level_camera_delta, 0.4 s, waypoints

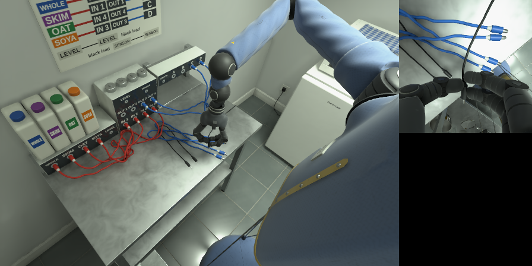R 123 800 603, -2 99 -13, 100 1 -7, 2, tips 0 -15 158, 15 6 160, -15 12 161. Base. Camera 898, 8 77 63, 100 -10 0

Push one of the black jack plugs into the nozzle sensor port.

R440490440499520501498t500505498i500497498m500494497 B500500500
